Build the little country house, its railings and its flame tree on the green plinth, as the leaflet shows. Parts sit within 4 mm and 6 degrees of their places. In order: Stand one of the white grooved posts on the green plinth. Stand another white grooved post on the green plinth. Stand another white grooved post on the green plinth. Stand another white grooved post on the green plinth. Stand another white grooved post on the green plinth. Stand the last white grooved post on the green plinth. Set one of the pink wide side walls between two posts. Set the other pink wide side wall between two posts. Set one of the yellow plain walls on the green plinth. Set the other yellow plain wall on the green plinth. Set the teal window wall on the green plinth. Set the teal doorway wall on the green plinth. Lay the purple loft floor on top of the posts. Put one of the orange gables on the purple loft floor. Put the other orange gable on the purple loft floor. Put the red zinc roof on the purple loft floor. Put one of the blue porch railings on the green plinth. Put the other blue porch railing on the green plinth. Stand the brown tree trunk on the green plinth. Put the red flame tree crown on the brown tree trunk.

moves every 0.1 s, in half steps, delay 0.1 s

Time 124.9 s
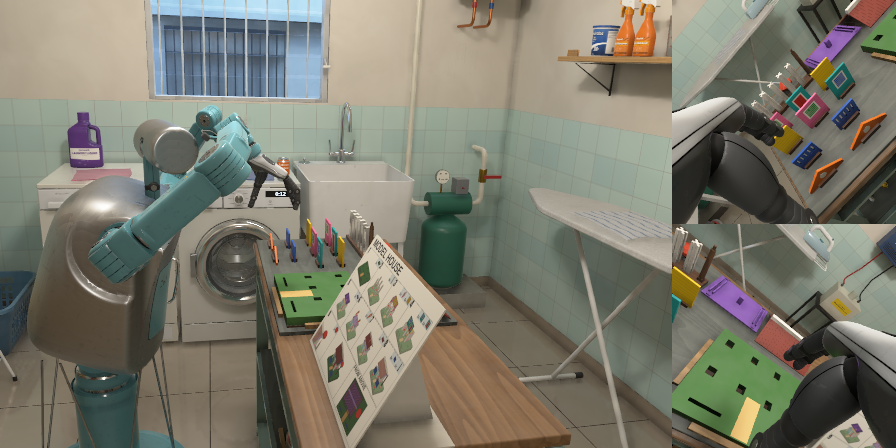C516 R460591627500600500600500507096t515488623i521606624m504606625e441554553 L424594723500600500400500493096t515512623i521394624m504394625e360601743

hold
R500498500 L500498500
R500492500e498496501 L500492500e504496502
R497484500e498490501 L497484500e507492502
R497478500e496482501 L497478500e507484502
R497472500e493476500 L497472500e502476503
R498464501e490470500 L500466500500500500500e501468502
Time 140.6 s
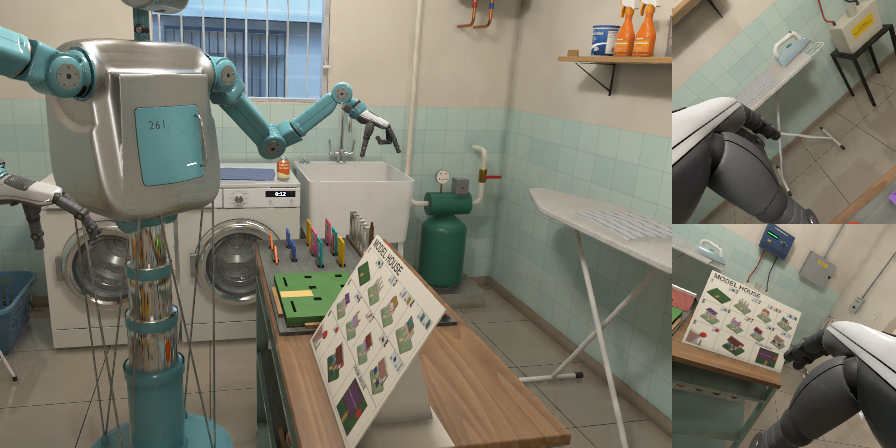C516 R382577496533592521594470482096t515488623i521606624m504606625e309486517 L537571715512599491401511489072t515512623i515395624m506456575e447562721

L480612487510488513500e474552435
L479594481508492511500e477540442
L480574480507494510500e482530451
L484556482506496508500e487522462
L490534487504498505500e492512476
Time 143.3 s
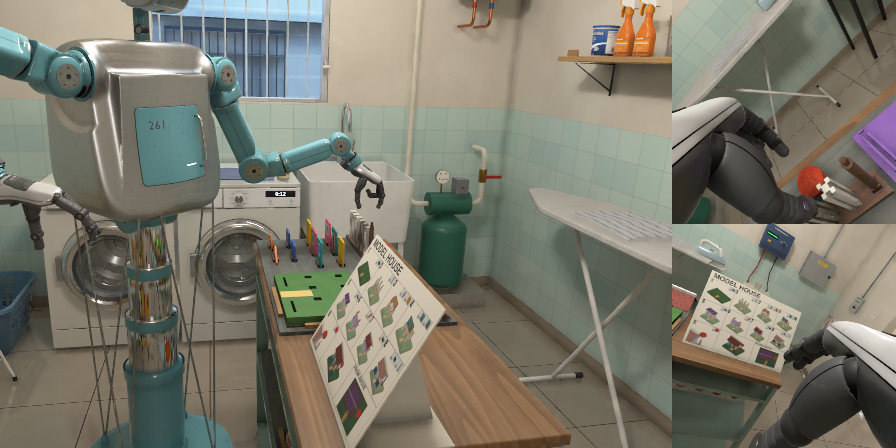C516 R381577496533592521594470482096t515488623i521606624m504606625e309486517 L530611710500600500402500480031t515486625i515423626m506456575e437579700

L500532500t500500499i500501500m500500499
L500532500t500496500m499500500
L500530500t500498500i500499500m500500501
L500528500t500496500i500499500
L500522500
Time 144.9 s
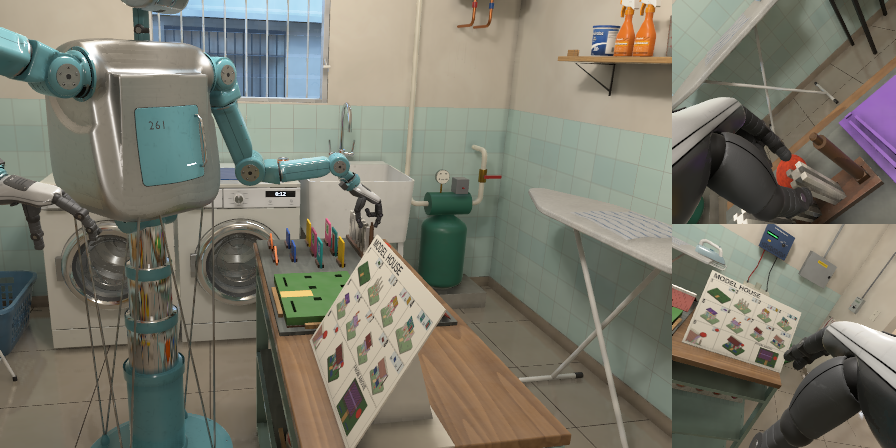C516 R381577496534592521594470482096t515488623i521606624m504606625e309486517 L530627710501600500402501479019t516478624i516430626m506456575e434580698

L499524498t499496500i499505500
L499516498t500496500i500505500
L500508500t500496500i500506500
Lt500496500i500506500
Lt500496500i500506500
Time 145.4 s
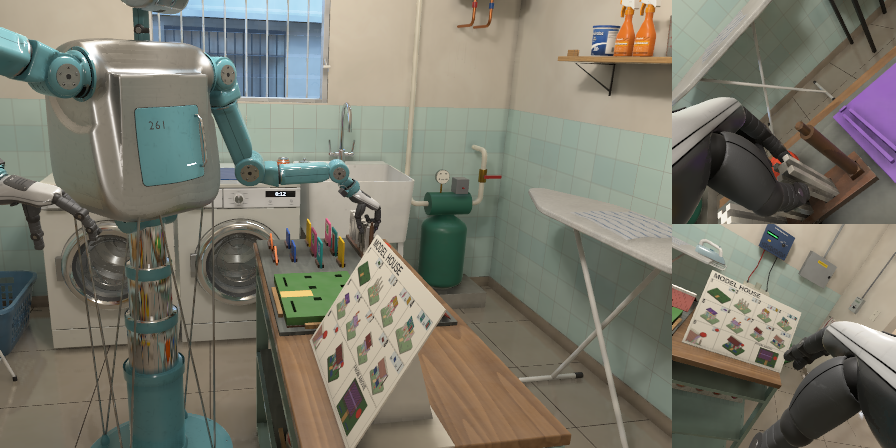C516 R381577496533592521594470482096t515488623i521606624m504606625e309486517 L530631710501600500402501479010t515472624i515437626m506456575e434580697

Lt500495500i501506500
Lt500500499i500503500
Lt500496499i501505498m500500499
Lt501492498i502509497m500500497
Lt501490498i502509497
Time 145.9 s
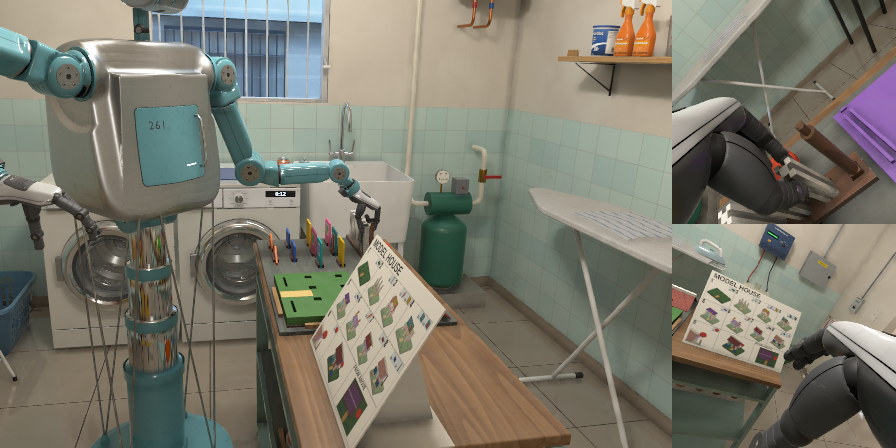C516 R381577496533592521594470482096t515488623i521606624m504606625e309486517 L530631710501600500402501479007t515471624i516441625m506456574e434580697

Lt501489497m500500497
Li501509497m500500497
L500498500m500500497
L500482500t501491498m500500497
L500464500
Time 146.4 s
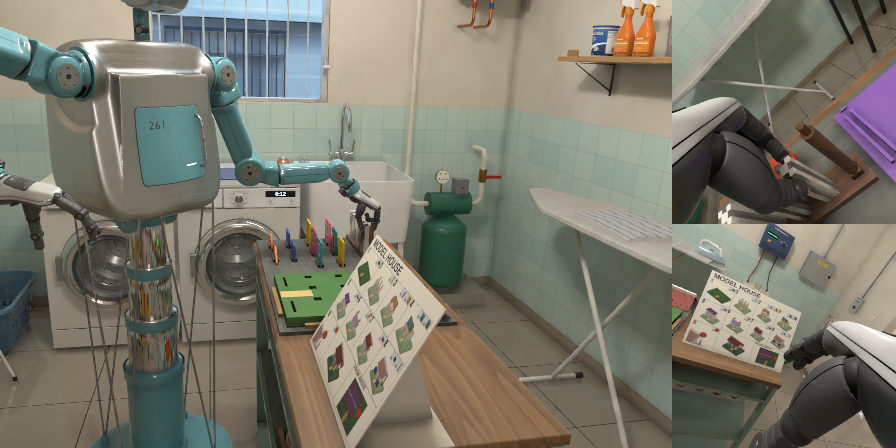C516 R381577496533592521594470482096t515488623i521606624m504606625e309486517 L530630710501600500402501479006t515470624i516441626m506456569e434580697

L499446498m500500497
L492436493
L478428477
L461428461m500500497
L447440442
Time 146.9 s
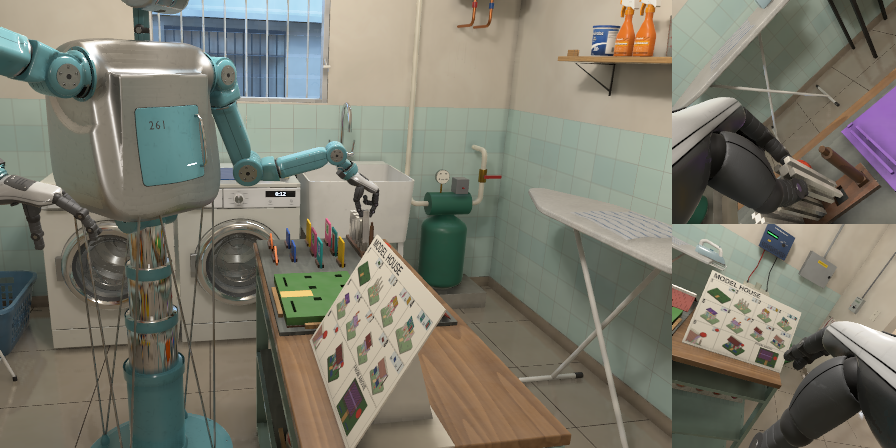C516 R382577496533592521594470482096t515488623i521606624m504606625e309486517 L527614707501600500402501479006t515470624i516441626m507456566e433581698

L440456430e458512484
L439472418m500499498e456508495
L443486413e461504511
L447496408e470500517
L453502403e481498511
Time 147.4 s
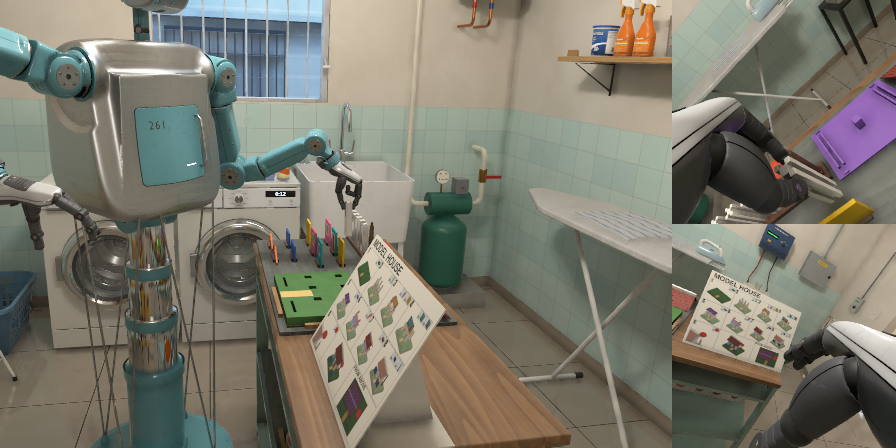C516 R381577496533592521594470482096t515488623i521606624m504606625e309486517 L510605684501600500402501479007t515470624i516441626m507455563e420583697

L461510400e494500499
L469514398e507502492
L478516397e517504475
L489518394e529502469
L497520395498500501500e536502458
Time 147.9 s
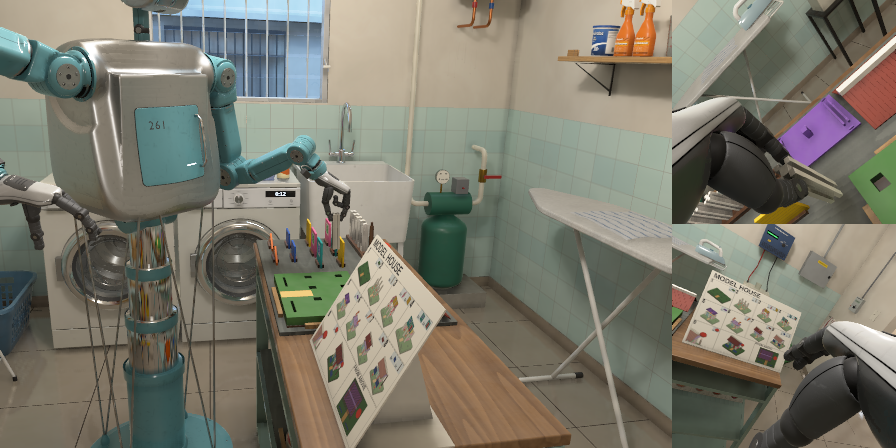C516 R381577496533592521594470482096t515488623i521606624m504606625e309486517 L503608659501600500402501479007t515470624i516441626m507455563e421584695

L505520396e545500457
L513520396e557496456
L521520397e562490452
L528520400e564484448
L532520402e566476444
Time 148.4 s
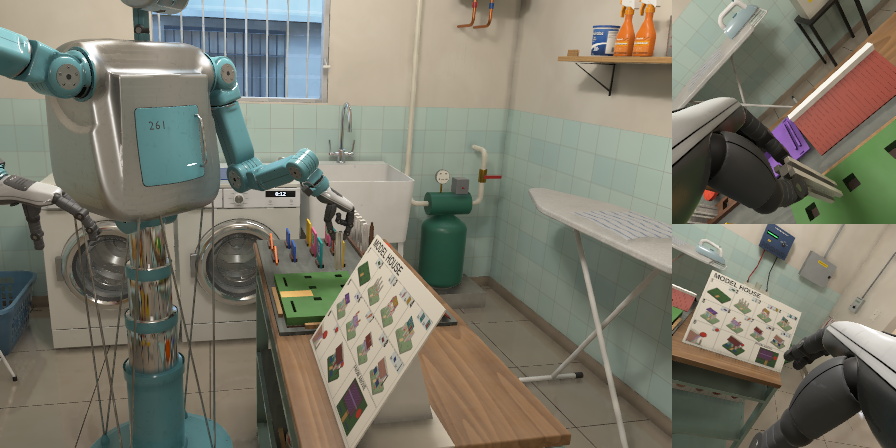C516 R381577496533592521594470482096t515488623i521606624m504606625e309486517 L507615629501600500402501479007t515470624i516441626m507455563e438582680

L537522408e562472442
L537522418e557470446
L527524443e539476461
L516524468e523484481
L506514488
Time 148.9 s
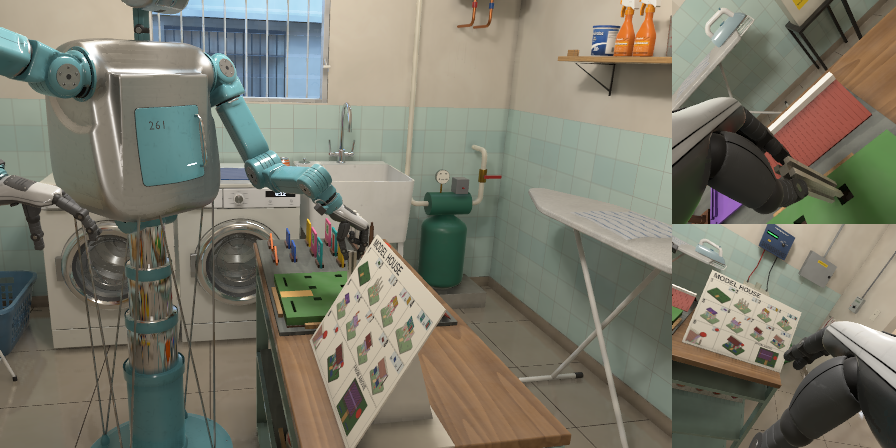C516 R382577496533592521594470482096t515488623i521606624m504606625e309486517 L515621610500600500402500479007t515470624i516441626m507455563e450575667

L502504499
hold
hold
L498506501498498501500
L498512501498498504500e508496504
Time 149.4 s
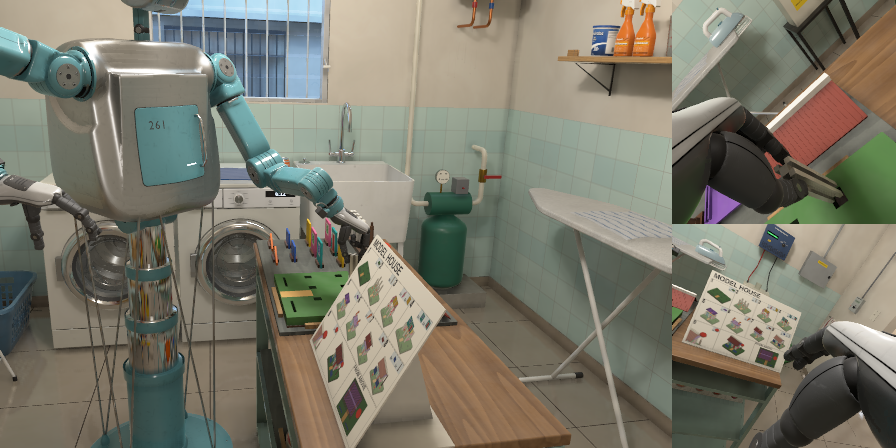C516 R381577496533592521594470482096t515488623i521606624m504606625e309486517 L515622610500600499402500478007t515470624i516441626m507455563e450575667

L497512500e514494505
L500508500e511494504
L500508500e506498501
L500506500
L498506501
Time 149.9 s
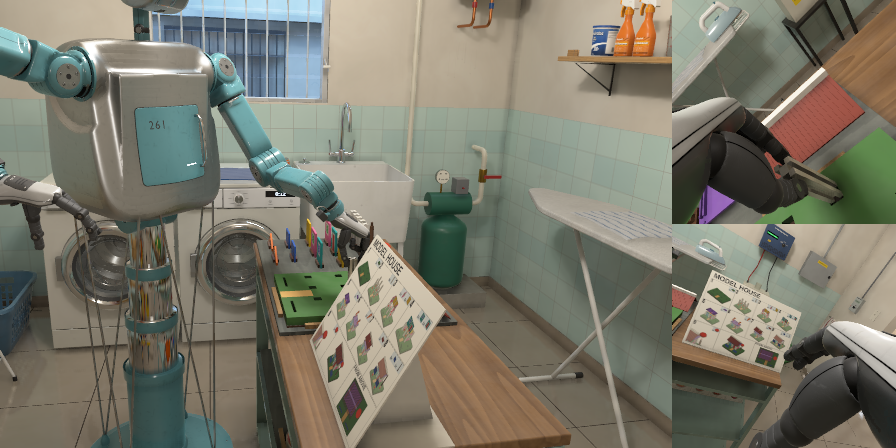C516 R381577496533592521594470482096t515488623i521606624m504606625e309486517 L515624610499600499402498478007t515470624i516441626m507455563e452574668

L498508501
hold
L500506500
hold
hold
L498500501501498502500
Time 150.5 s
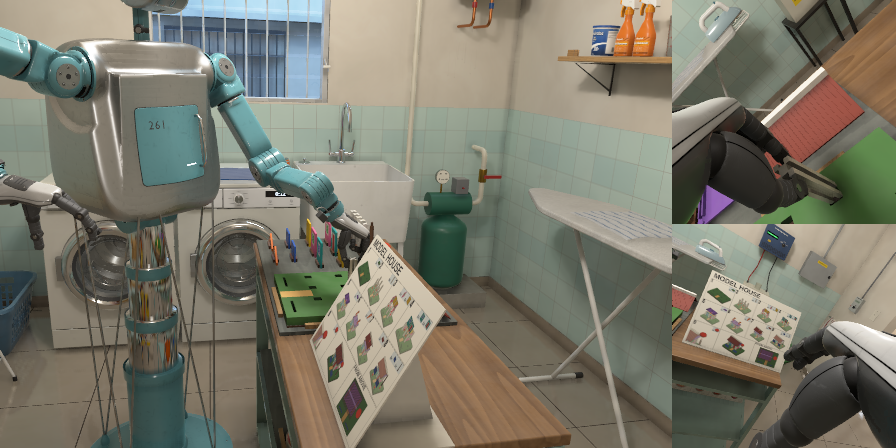C516 R381577496534592521594470482096t515488623i521606624m504606625e309486517 L515625610499600499402499478007t515470624i516442625m507455563e452574668

L498496501
L500496500t502490497
hold
L500502500
L500506500
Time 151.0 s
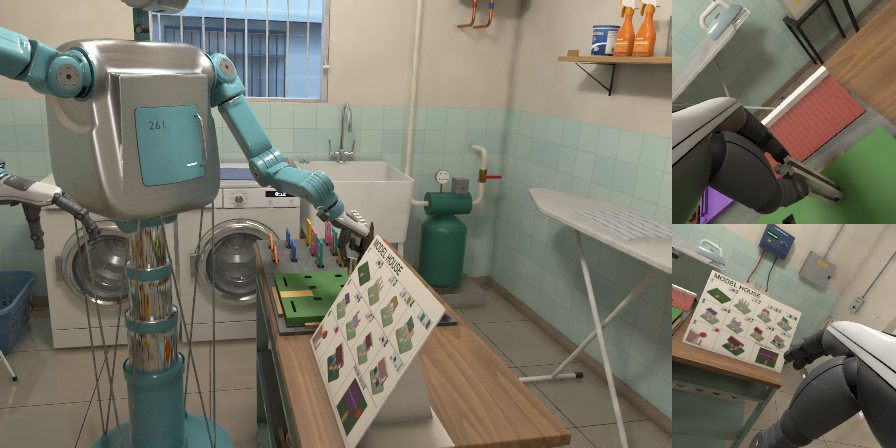C516 R381577496534592521594470482096t515488623i521606624m504606625e309486517 L515624610498600499403498477007t516470624i516441625m507455563e452574668

L500508500
L500508500
hold
hold
L496500501499504496500
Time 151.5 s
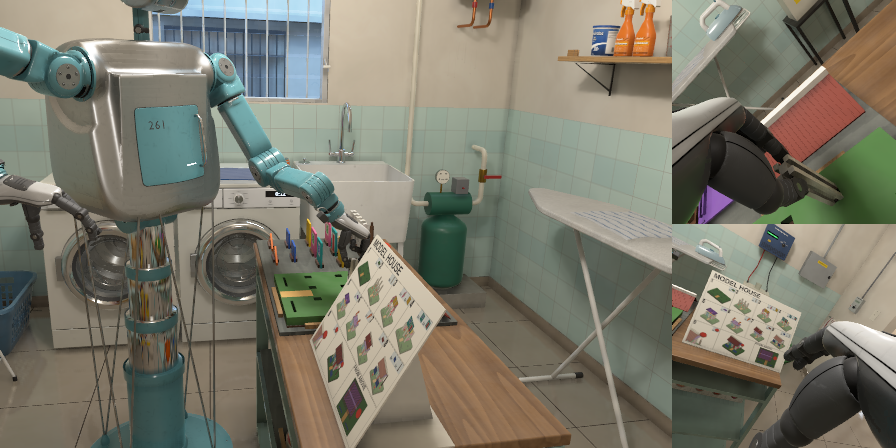C516 R381577496534592521594470482096t515488623i521606624m504606625e309486517 L515625610499600499403498477006t516469624i516441625m507455563e452574668

L496494501500506493500
L497496502500504493500
hold
L500502500
L502506499
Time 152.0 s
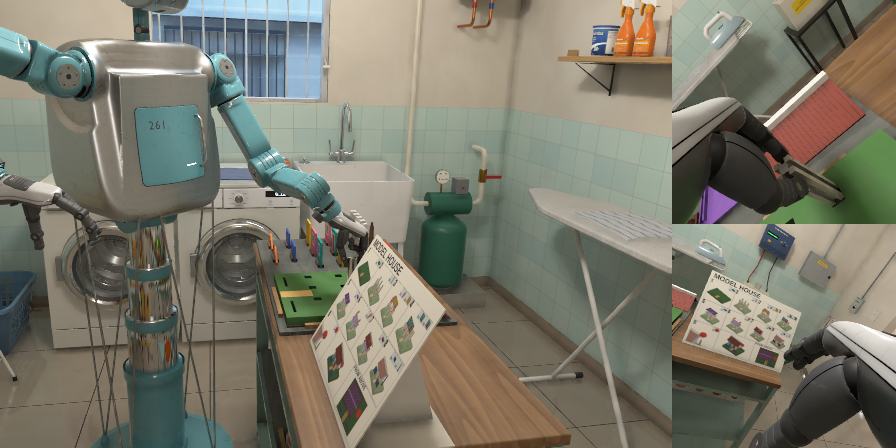C516 R381577496534592521594470482096t515488623i521606624m504606625e309486517 L514624610503600499402503480006t516469624i516441625m507455563e451575670

L500508500
L500508500
hold
hold
hold
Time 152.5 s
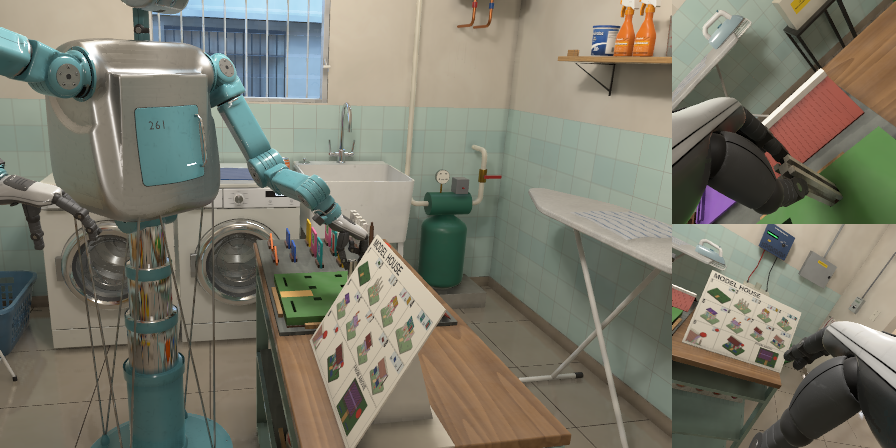C516 R381577496533592521594470482096t515488623i521606624m504606625e309486517 L514626610503600499402502480006t516469624i516441626m507455563e451575670

L500510500
L500522500500502500500
L497524500
L498518501
L500508500
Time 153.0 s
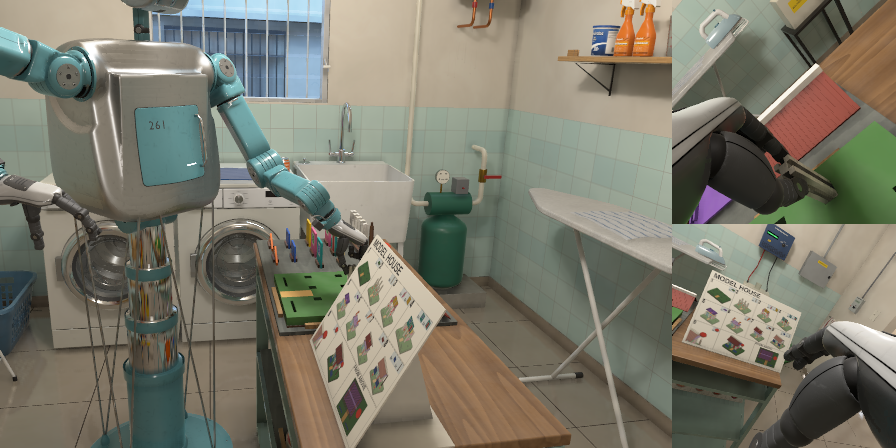C516 R381577496533592521594470482096t515488623i521606624m504606625e309486517 L514630610503600498402502481006t516469624i516441626m507455563e450575669

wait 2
Lt500496499i500505499
L500500500t501500500i500501500
Lt500501500i500499500
Lt500501500i500499500
Lt500502500i500498500
L500500500t500503500i500497500
Lt500508500i500489499m500501504
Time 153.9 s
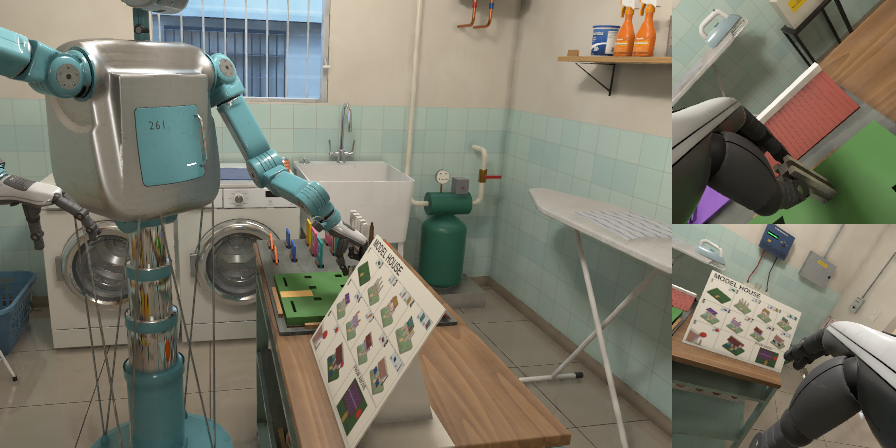C516 R381577496534592521594470482096t515488623i521606624m504606625e309486517 L514630610503600499402502481010t516472624i516439626m507455563e450575669

Lt499506500i499491499
Lt499503500m500501508
L500496500m500501507
L500482500t500504500i500495500m500500506
L501466502m500500502
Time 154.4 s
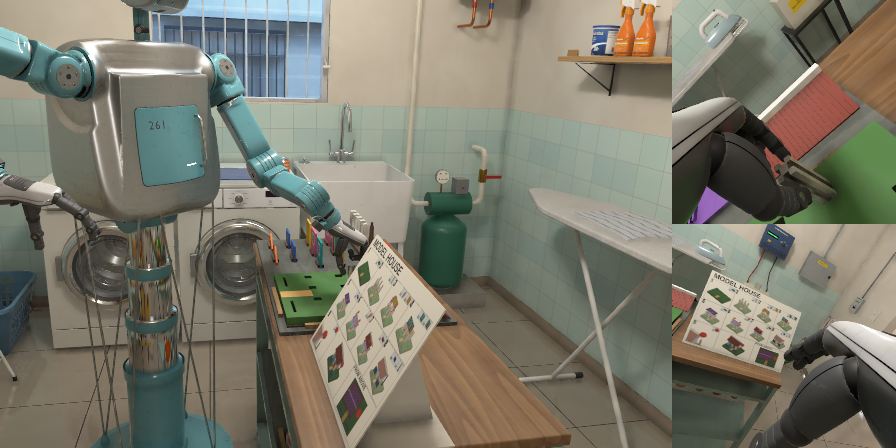C516 R381577496533592521594470482096t515488623i521606624m504606625e309486517 L514629610503600498402502481020t515478624i515429625m507457571e450575669

L501458504t500504500m500500502
L501458514
L505468541e510498540
L508478568e508498564
L512484590
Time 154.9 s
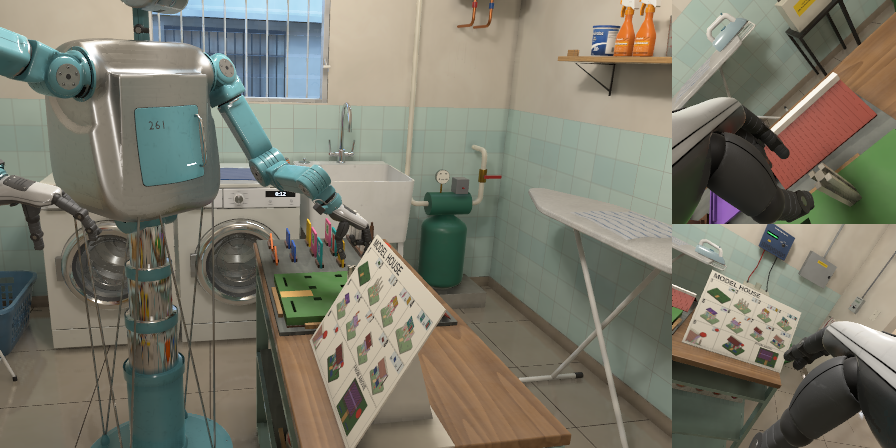C516 R381577496534592521594470482096t515488623i521606624m504606625e309486517 L515620616503600499402503481026t515482624i515425625m507457574e452575674

L513486602501500502500
L515488604
L515490604
L513490605
L512490608501498502500e493470588
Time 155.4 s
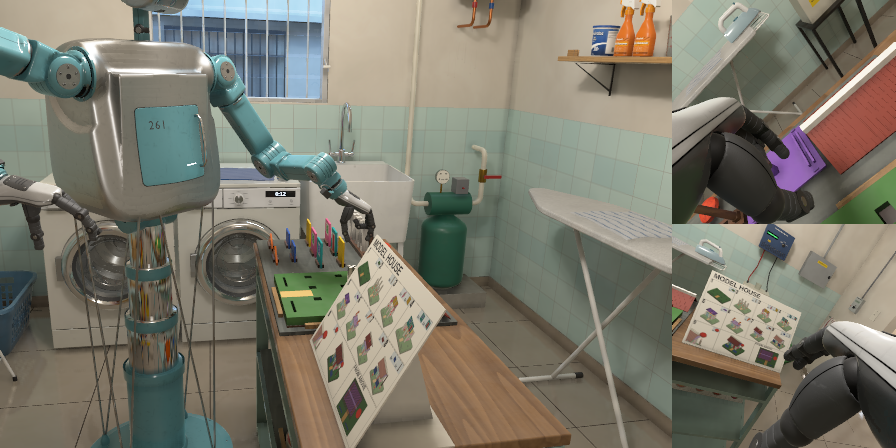C516 R381577496534592521594470482096t515488623i521606624m504606625e309486517 L519616647502600499402502481026t515482624i515425625m507457574e450572702

L514490606e491462586
L515492604e488460581
L513492605
L514492606
L514494606501500502500
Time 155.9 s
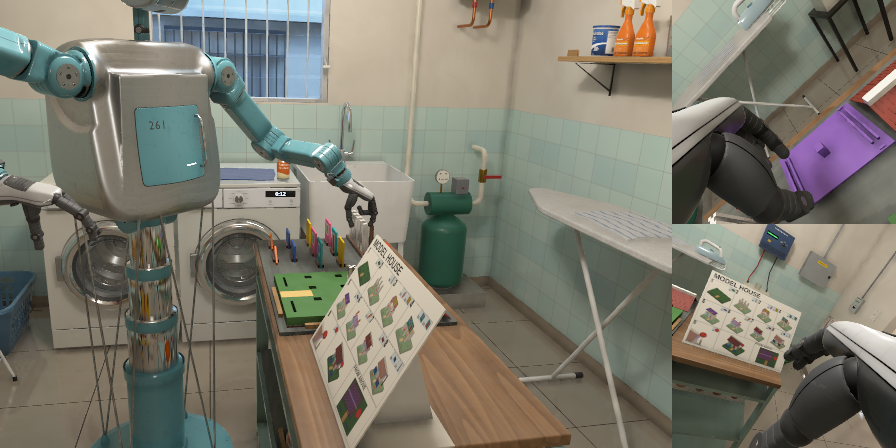C516 R381577496534592521594470482096t515488623i521606624m504606625e309486517 L522614675502600499402502480026t515482624i515425625m507457574e446561724

L514498606
L514500606
L511502606
L511506606
L513514602501498502500e489464528
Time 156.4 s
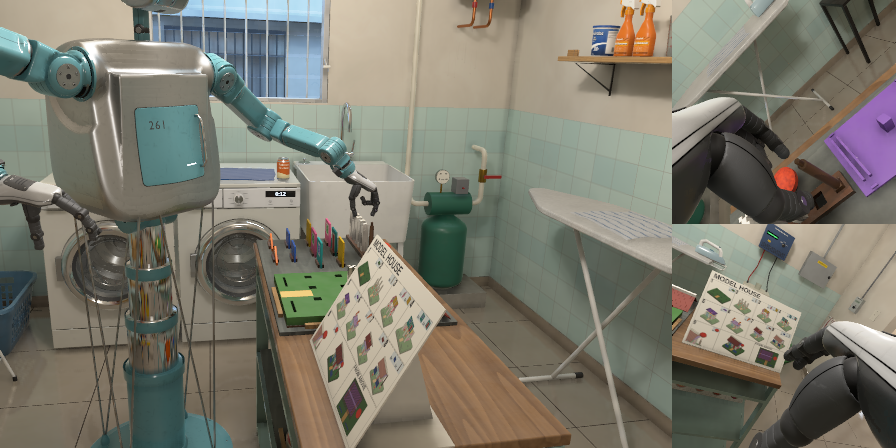C516 R381577496534592521594470482096t515488623i521606624m504606625e309486517 L526614704501600499402501480026t515482624i515425625m507457574e440549738

L512524590
L510532574
L504540546
L503540520
L501526504
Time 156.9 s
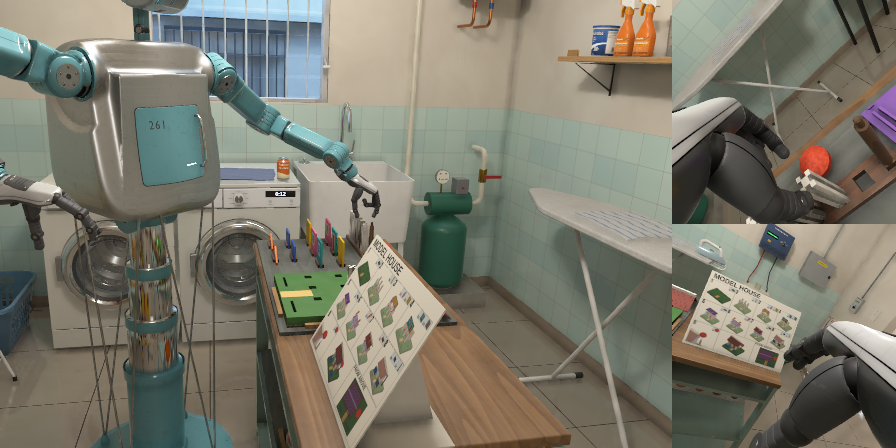C516 R381577496534592521594470482096t515488623i521606624m504606625e309486517 L528622720500600500402500480026t515482624i515425625m507457574e440546739

L500508500
hold
hold
L500512500t500497500i500502500
L500524500t500494500i500504500
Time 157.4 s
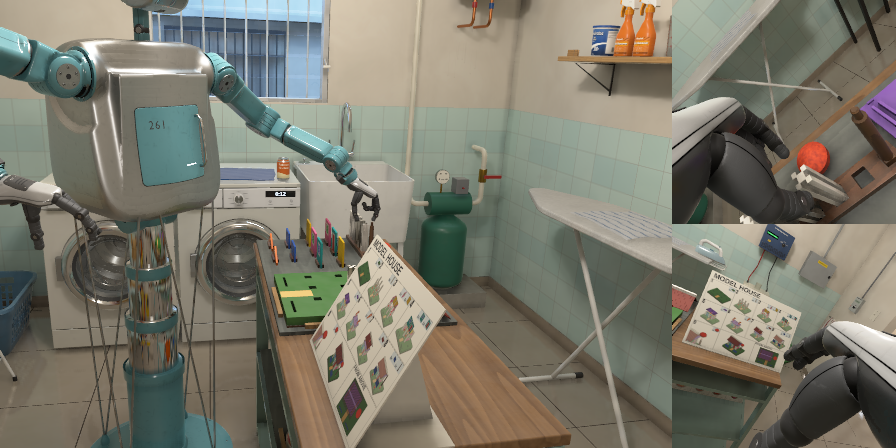C516 R381577496533592521594470482096t515488623i521606624m504606625e309486517 L528625721500600500402500480025t515481624i515425625m507457574e440548738

L500528500
L500528500t500496500i500504500
L500522500t500497500i500504500
L500516500t500497500i500504500
Lt500497500i500504500
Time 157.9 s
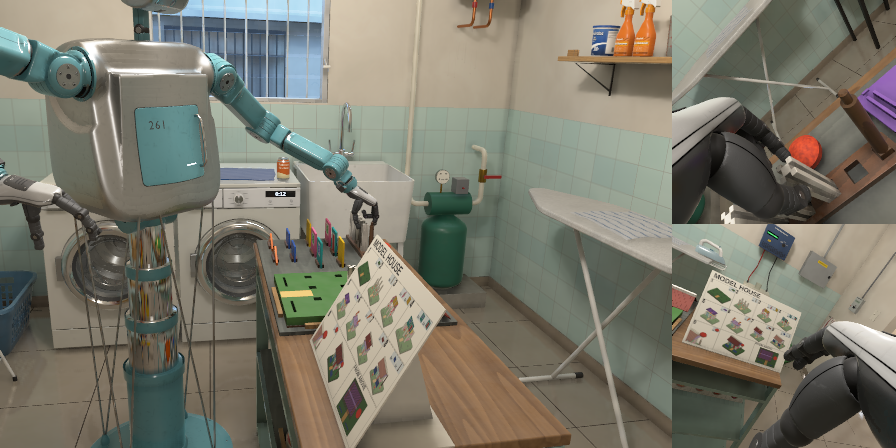C516 R381577496533592521594470482096t515488623i521606624m504606625e309486517 L528631721500600500402500480017t515475624i515430625m507457574e440552735

Lt500497500i500504500
L500500500t500497500i500504500
Lt500496500i500504500
Li500504500
Lt499496500i500504500
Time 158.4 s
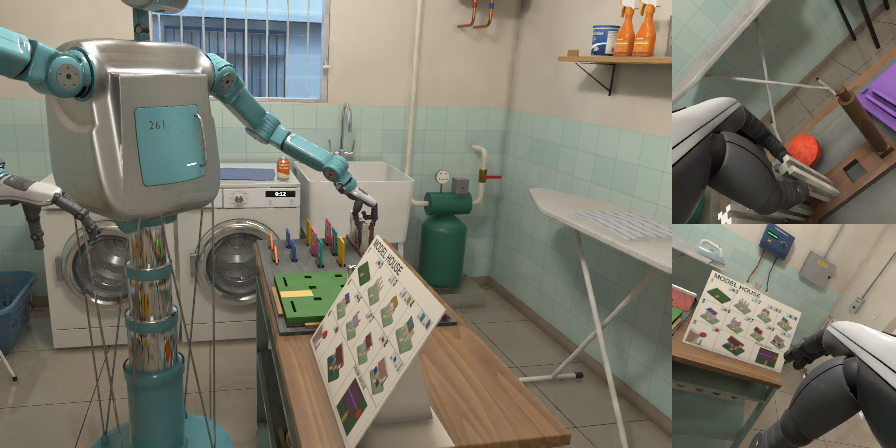C516 R381577496533592521594470482096t515488623i521606624m504606625e309486517 L528631721500600500402500480009t516471624i515436625m507457574e440553735

Lt499496500i500504500
Lt500501500i500501500
Lt501497499i501504499
Lt501493498i501508498m500500497
L500498500t501491497i501508497
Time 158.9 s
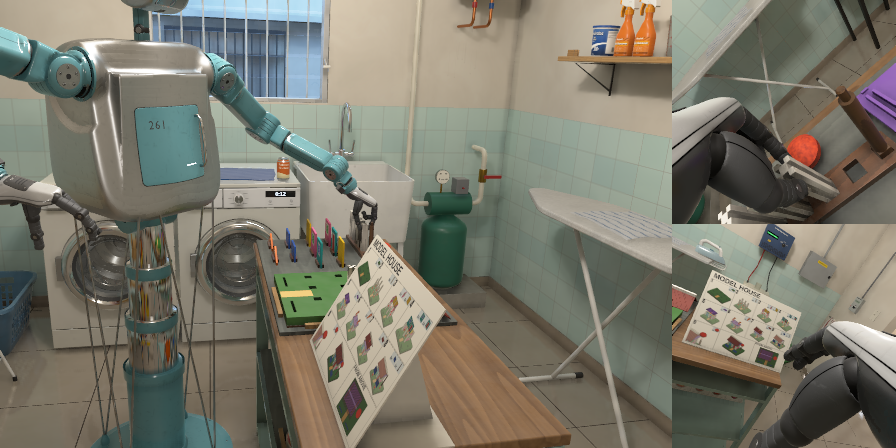C516 R381577496533592521594470482096t515488623i521606624m504606625e309486517 L528631721500600500402500480007t515469624i516439625m507457574e440553735

L500482500t501490498i501508498m500500497
L499462498m500500497
L496448491i501508498m500500497
L495442479m500500497e498468521
L487444452m500500497e498478514
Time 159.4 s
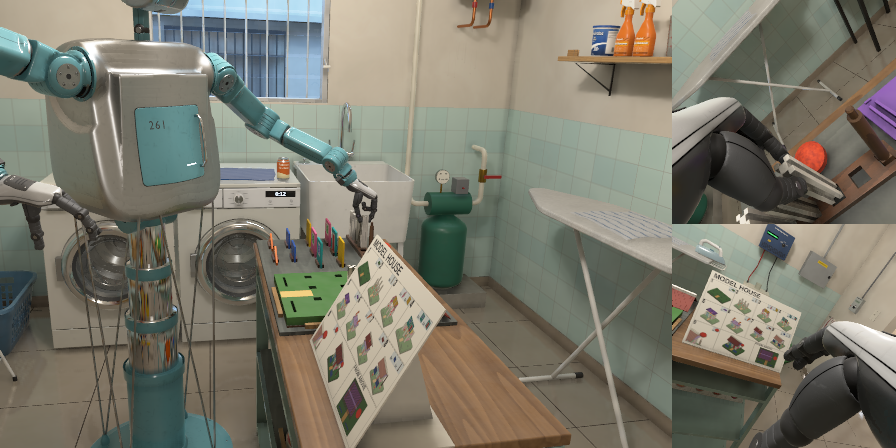C516 R381577496534592521594470482096t515488623i521606624m504606625e309486517 L527621718501600500402501479005t516468624i515439625m507457568e439547739

L478452424e500496503
L477466405m500500497
L478476397
L478486392
L476494391m500499498
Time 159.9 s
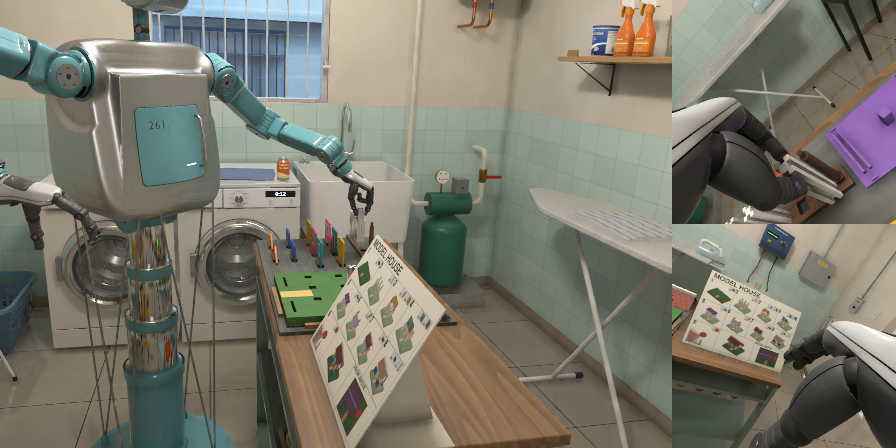C516 R381577496533592521594470482096t515488623i521606624m504606625e309486517 L522613697501600500402501479005t516468624i515439625m507456565e440549737

L479498391
L479502391
L479504391
L476506391e521546427
L475506392
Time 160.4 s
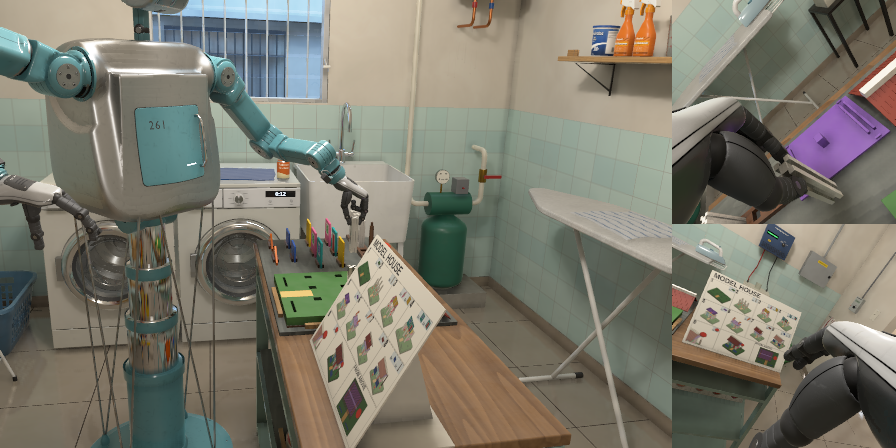C516 R381577496533592521594470482096t515488623i521606624m504606625e309486517 L515613664500600500402500479005t516468624i515439625m507455563e447565718

L475508392
L473510393
L469510394
L464510395
L463510396e500522416
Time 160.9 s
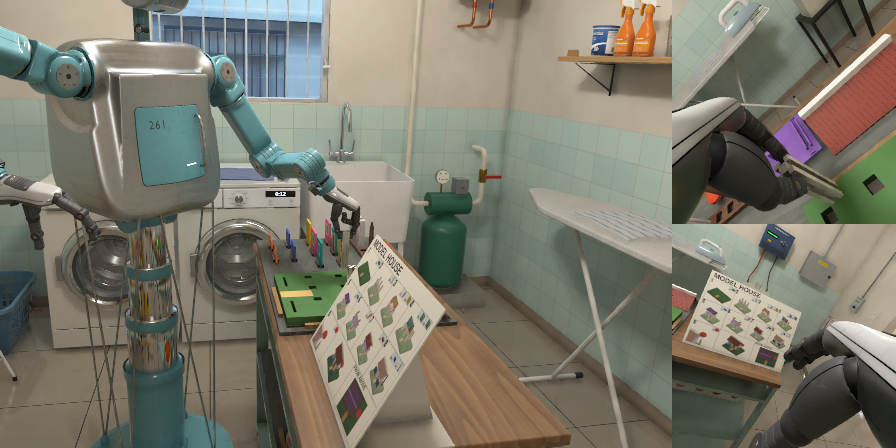C516 R381577496533592521594470482096t515488623i521606624m504606625e309486517 L507615635500600500402500479005t516468624i515439625m507455563e448575695

L458510399e497516418
L455512402e489514418
L451514407e485512422
L452516418e482508431
L466520443e483504453
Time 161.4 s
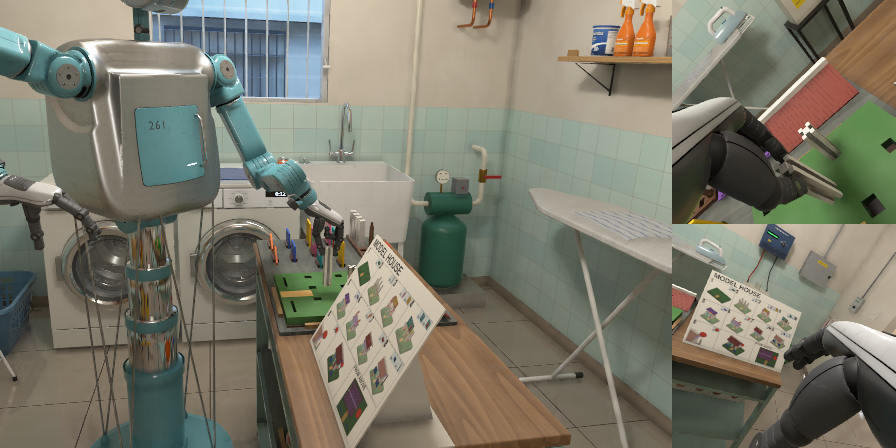C516 R381577496533592521594470482096t515488623i521606624m504606625e309486517 L495619610501600500402501479005t516468624i515439625m507455563e445579674

L479522468e488502474
L489516486
hold
hold
hold
L498506501499502498500
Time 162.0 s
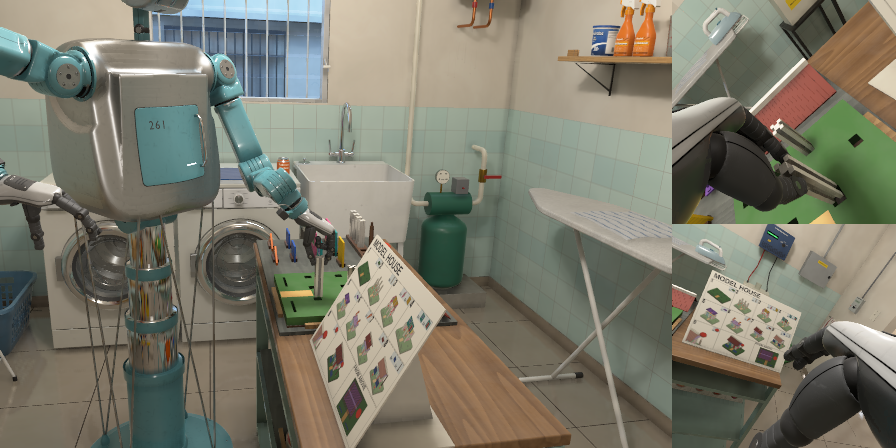C516 R381577496533592521594470482096t515488623i521606624m504606625e309486517 L492622605500600500402500480005t516468624i515439625m507455563e444579670

L497512502
L497512502
L498510501
L500508500
L500508500
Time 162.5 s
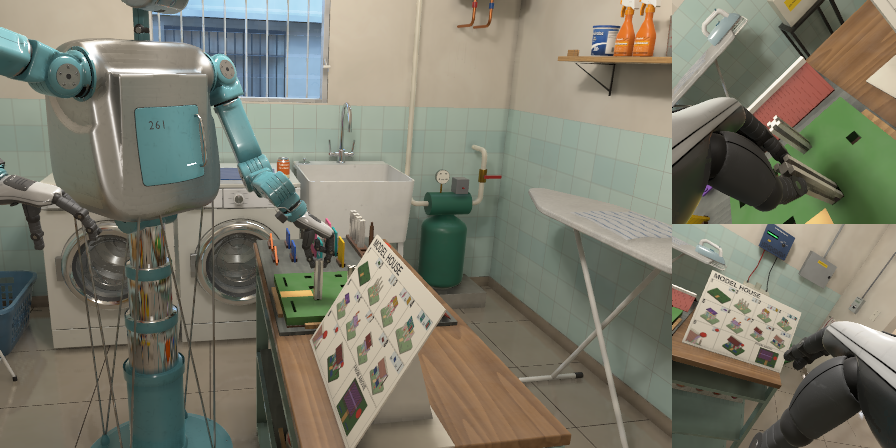C516 R381577496533592521594470482096t515488623i521606624m504606625e309486517 L492624606501600499402501480005t516468624i515439625m507455563e443579671

hold
hold
hold
L500512500
L500522500
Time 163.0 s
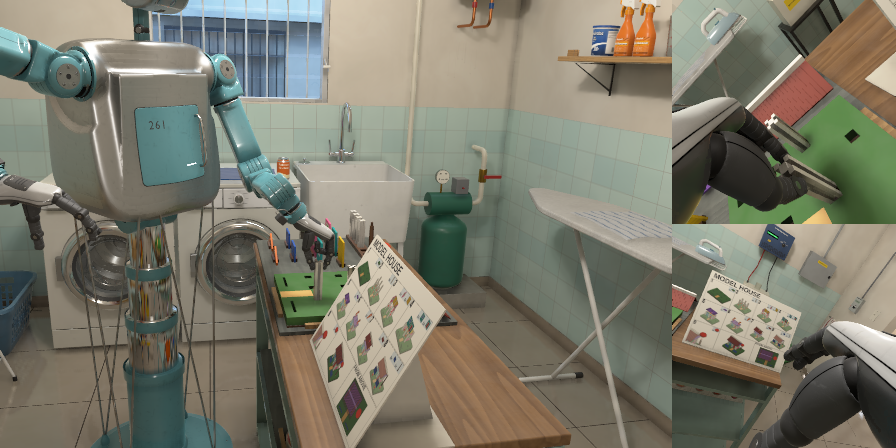C516 R381577496533592521594470482096t515488623i521606624m504606625e309486517 L492625606501600499402501480005t516468624i515439625m507455563e442580671

L500522500
L500516500
L499510498
hold
hold
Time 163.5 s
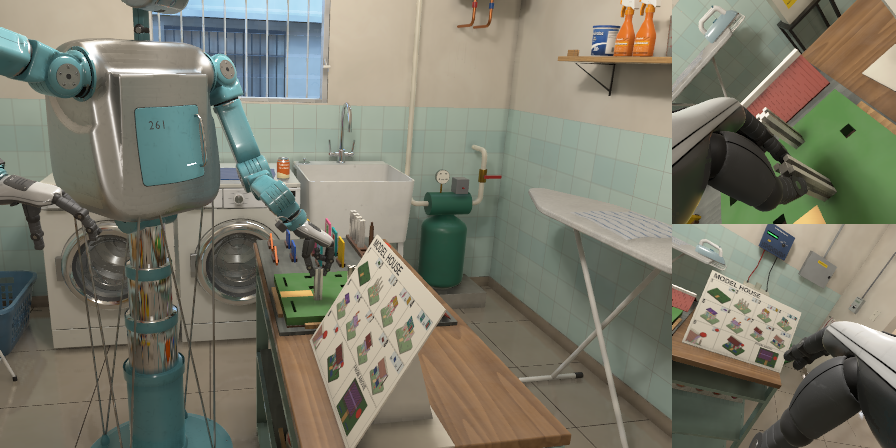C516 R381577496534592521594470482096t515488623i521606624m504606625e309486517 L492630605501600499402501480005t516468624i515439625m507455563e442580670

hold
L500500500t501496499i501505499
Lt500501500i500501500
Li500499500
Lt500502500i500498500
L500500500t500502500i500498500
Lt500503500i500497500
Lt500507500i500493500m500500502
Lm499501507
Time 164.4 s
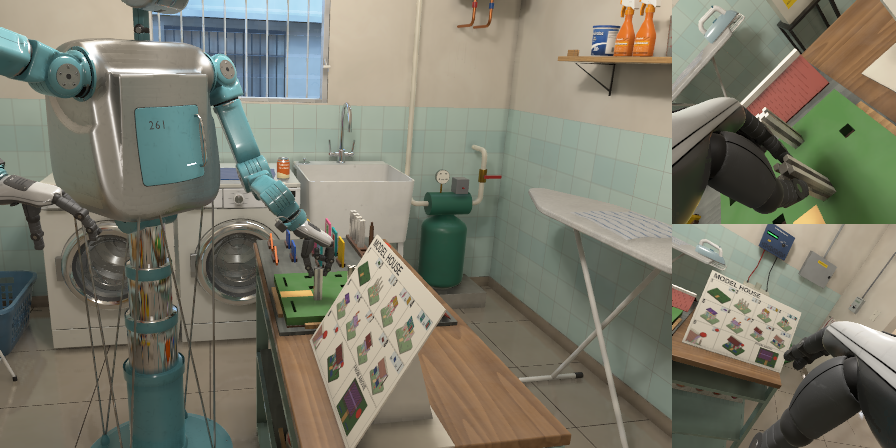C516 R381577496533592521594470482096t515488623i521606624m504606625e309486517 L492630605501600499402501480010t516471625i515436626m507455563e442580670

Lm499502508
Lm499501507
L500496500m500500505
L500482500t500505500i500495500m500500502
L501466502m500499502
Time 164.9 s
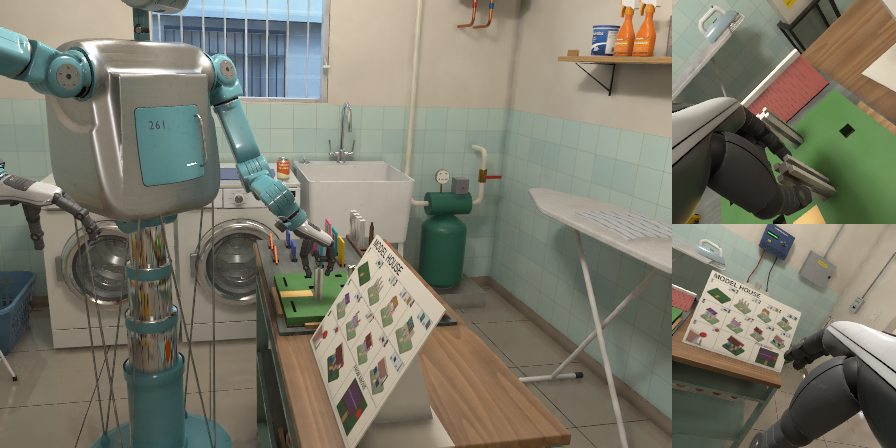C516 R381577496533592521594470482096t515488623i521606624m504606625e309486517 L492629605501600499402501480019t515477624i515429626m506457573e442580670

L503458508
L507462520
L514474549
L520484575e512496570
L525490594
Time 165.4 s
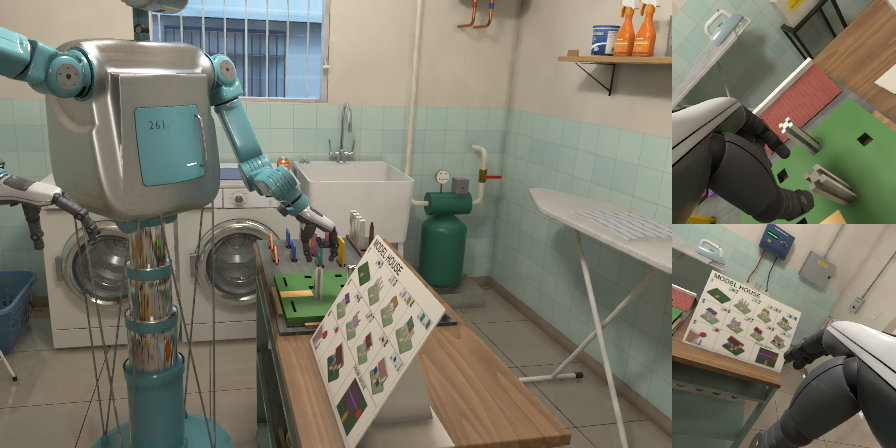C516 R381577496534592521594470482096t515488623i521606624m504606625e309486517 L493620611501600499402501480026t515481624i515424626m506456574e443580675

L529494603
L529496606
L529496606
L529496606e502468593
L529498606e502460590
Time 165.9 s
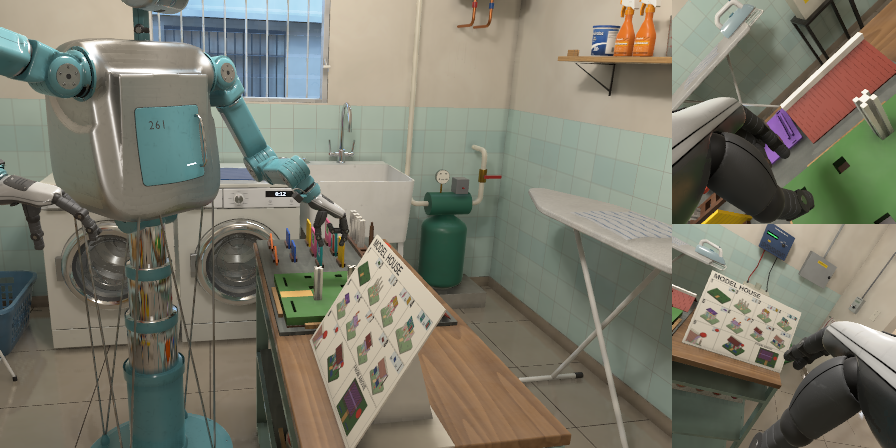C516 R381577496534592521594470482096t515488623i521606624m504606625e309486517 L500618638501600499402501481026t515481624i515424626m506456574e444576700

L529498606e497456587
L529498606e495452581
L529498606e494446576
L530498605e494442572
L530498605e493440565
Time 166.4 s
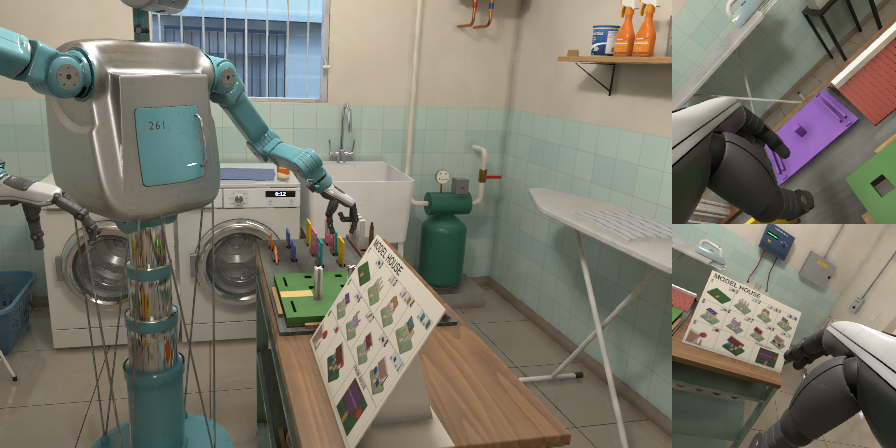C516 R381577496534592521594470482096t515488623i521606624m504606625e309486517 L508618666501600499402501480026t515481624i515424626m506456574e443563723

L529500606e493438558
L529500606501498502500
L529500606
L529500606
L529502606
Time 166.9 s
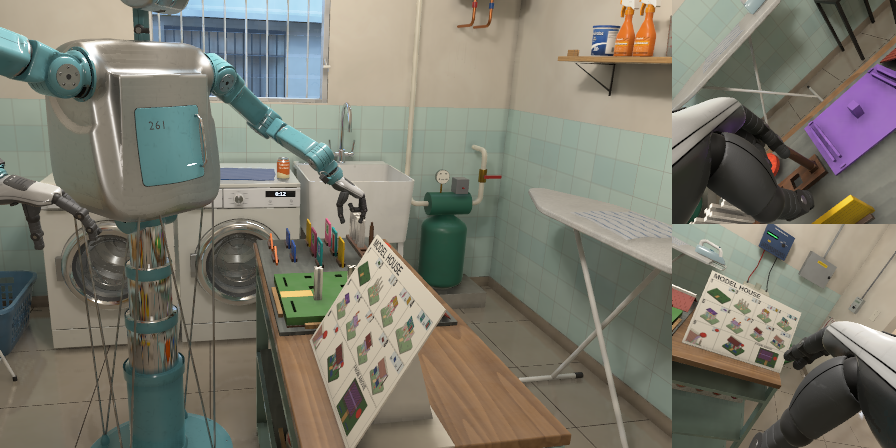C516 R381577496534592521594470482096t515488623i521606624m504606625e309486517 L516618695500600499402500480026t515481624i515424626m506456574e441547739

L529504606
L529506606e502462516
L525510598e510466510
L523514585
L514522556
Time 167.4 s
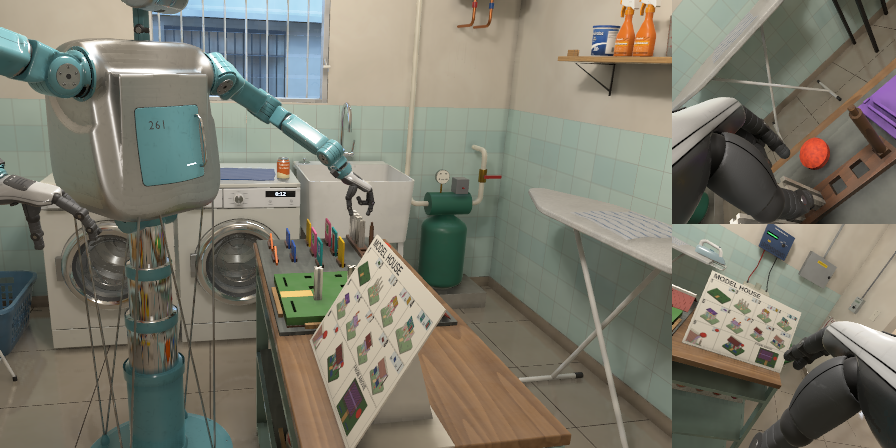C516 R381577496534592521594470482096t515488623i521606624m504606625e309486517 L524620725500600499402500480026t515481624i515424626m506456574e441535744

L509526528
L503518510
L500508503
hold
hold
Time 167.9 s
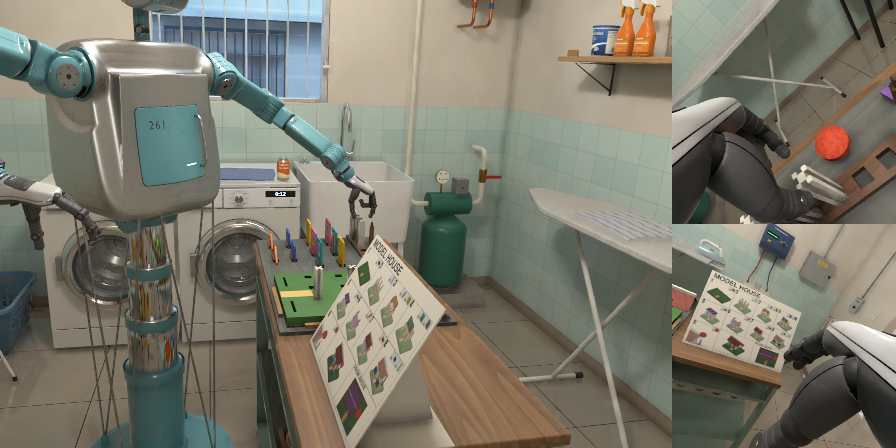C516 R381577496533592521594470482096t515488623i521606624m504606625e309486517 L526624731500600500402500480026t515481624i515424626m506456574e442537743

L500512500t500496500i500504500
L500522500t500493500i500506500
L500528500i500506500
L500528500t500495500i500507500
L500522500t500496500i500507500
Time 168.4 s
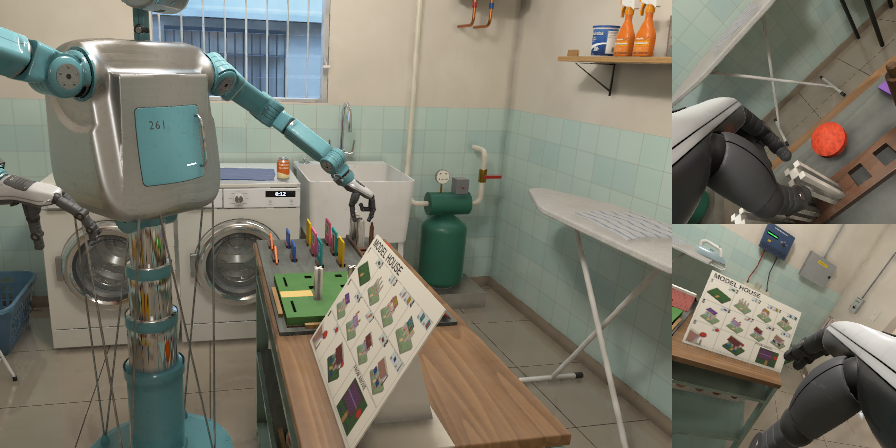C516 R381577496533592521594470482096t515488623i521606624m504606625e309486517 L526628731500600500402500480018t515476624i516429626m506456574e443540741

L500516500t500496500i500507500
Lt500496500i500507500
Lt499495500i500507500
L500500500t499495500i500507500
Lt500499500i500504499
